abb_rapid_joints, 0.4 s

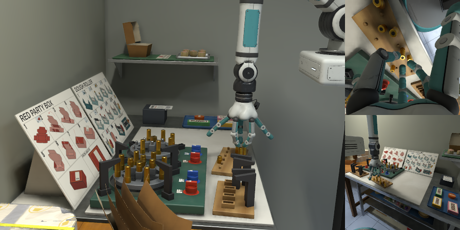R joints -9 43 136 -2 1 -81, 374 51 93, 0 0 -100, -3 100 0, 24, tips 0 -20 146, 111 -36 131, 12 16 147, -12 16 146, -113 -37 129. Torso joints 828. Base. Camera 497 1464 525, 9 -97 -24, -100 -9 2
MoveAbsJ [-9.1,42.7,135.9,-1.6,1.3,-81.1], vmax, fine, tool0;
g_MoveTo 23.5;
Set_thumb [0.0,-19.8,146.3];
Set_index [110.5,-35.5,131.4];
Set_middle [11.7,16.1,146.5];
Set_ring [-11.5,15.9,146.5];
Set_little [-112.6,-36.5,129.1];
Set_torso [827.8];
Set_base [0.0,0.0,0.0];

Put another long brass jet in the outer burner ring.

MoveAbsJ [-8.9,44.1,135.2,-2.3,0.5,-80.6], vmax, fine, tool0;
g_MoveTo 23.3;
Set_thumb [0.0,-19.9,146.3];
Set_index [113.9,-36.6,128.0];
Set_middle [11.1,15.4,146.8];
Set_ring [-11.5,15.7,146.4];
Set_little [-112.7,-37.0,129.8];
Set_base [0.0,0.1,0.0];
